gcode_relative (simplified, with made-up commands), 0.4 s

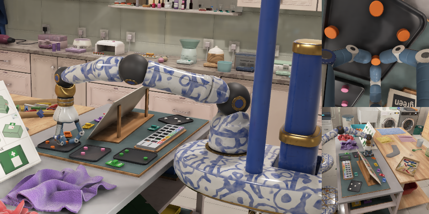R 644 103 14, -1 1 -100, -1 -100 -1, 15, tips 0 -16 132, 14 8 132, -14 8 132. Base. Camera -312 1440 608, 39 -88 -26, -91 -41 4

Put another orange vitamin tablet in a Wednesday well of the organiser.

G91 G1 X0.0 Y0.0 Z0.0 A0.0 B0.0 C0.0 S7.8
M100 (thumb) 0.0 1.7 -2.0
M100 (index) -3.1 -2.3 -2.1
M100 (middle) 3.3 -2.1 -2.0
